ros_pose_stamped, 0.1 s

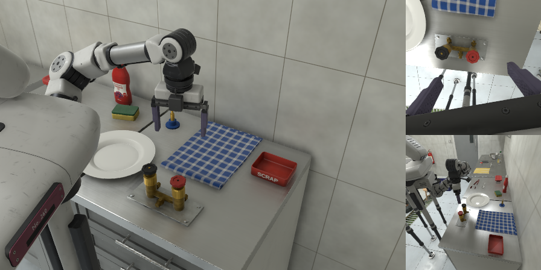R 473 -290 279, 0 0 -100, 0 -100 0, 110. Base. Camera -333 -499 841, 80 15 -57, 19 -98 1
pose: {position: {x: 0.4735, y: -0.2899, z: 0.2786}, orientation: {x: 1.000, y: 0.000, z: 0.000, w: 0.000}}
gripper: {position: 0.1100}
base: {forward: 0.0000, left: 0.0000, turn_left: 0.000}

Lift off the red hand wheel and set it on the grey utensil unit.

pose: {position: {x: 0.4706, y: -0.2895, z: 0.2690}, orientation: {x: 0.999, y: -0.053, z: 0.000, w: 0.000}}
gripper: {position: 0.1010}
base: {forward: 0.0001, left: 0.0001, turn_left: 0.000}
